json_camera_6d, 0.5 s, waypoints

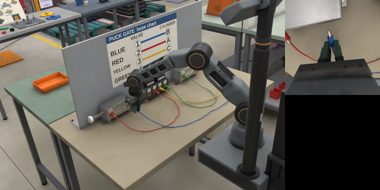R -36 71 1592, -2 80 60, 74 -39 55, 14. Base. Camera 911, -9 -86 -50
{"arm": {"position": [-0.036, 0.071, 1.592], "rotation": [-0.670, -0.457, 0.584, 0.742, -0.387, 0.548], "gripper": 0.014}, "base": [0.000, 0.000, 0.000]}

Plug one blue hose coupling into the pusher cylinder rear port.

{"arm": {"position": [-0.052, 0.061, 1.608], "rotation": [-0.671, -0.458, 0.584, 0.741, -0.386, 0.549], "gripper": 0.000}, "base": [0.000, 0.000, -0.001]}
